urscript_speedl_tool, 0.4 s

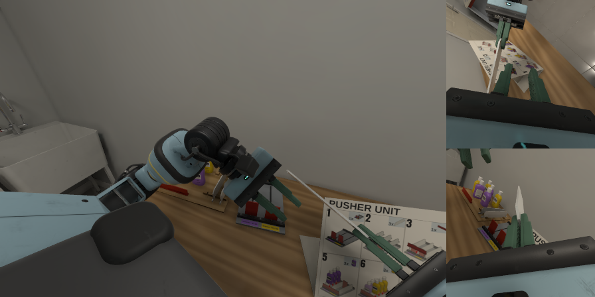R 274 307 184, -41 -1 91, 66 -69 29, 3. L 127 268 215, 75 57 -32, -65 70 -29, 30. Base. Head 41 31. Camera 1432, 0 52 85, 100 0 0

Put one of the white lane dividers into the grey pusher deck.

speedl(in_tool([-0.001, -0.001, 0.000, 0.00, 0.00, -0.01]), a=5) # right
rq_move(255) # right
speedl(in_tool([-0.011, -0.023, 0.012, 0.00, 0.00, 0.00]), a=5) # left
rq_move(186) # left
set_base([0.000, 0.000, 0.000])
set_head([0.00, 0.00])
